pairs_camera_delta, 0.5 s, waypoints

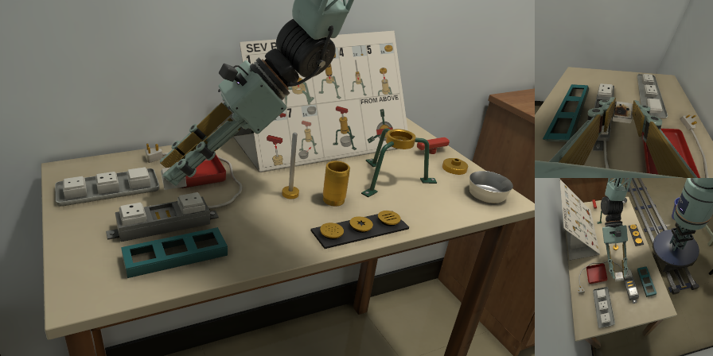R -180 -25 974, -74 65 14, -28 -50 82, 42. Camera 589, 4 -85 -52

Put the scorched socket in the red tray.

position x=+20 y=-44 z=+99 rotation rx=+0.5 ry=+11.0 rz=+2.8 grip=-10
